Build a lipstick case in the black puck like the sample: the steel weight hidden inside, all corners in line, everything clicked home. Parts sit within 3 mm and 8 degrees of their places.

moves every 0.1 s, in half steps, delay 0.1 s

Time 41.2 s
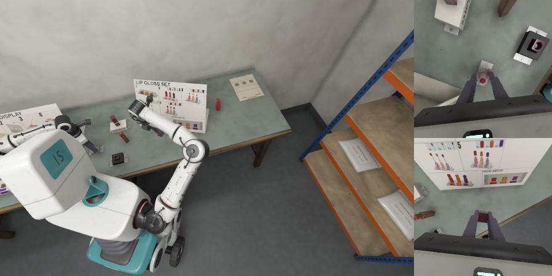C560 R428721382507598519594500465025e483664324 L321753375500600500571500429038e259681333

hold
hold
hold
hold
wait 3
L500474500
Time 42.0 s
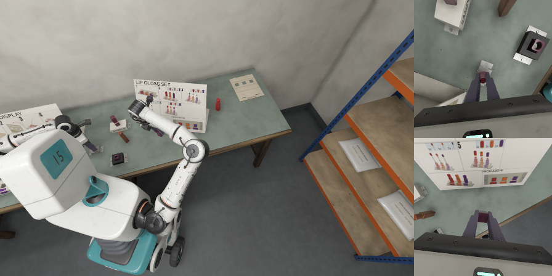C560 R428721382507598519594500465025e483664324 L321753375500600500571500429015e259681333

L506452497500502500500
L543452483500516500500
L579464469500530500500
L598470462500538500500
L601472460499538499500e568432537
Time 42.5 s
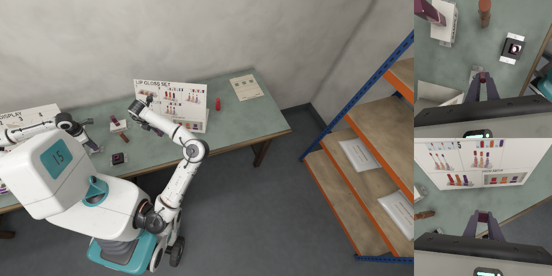C560 R428721382508598519594500465025e483664325 L333743370499600501559501420015e265671335

L602472458499538499500e572440536
L598476460499536499500
L582500467497530497500
L561524476499524496500e546492536
L533524487e520510531
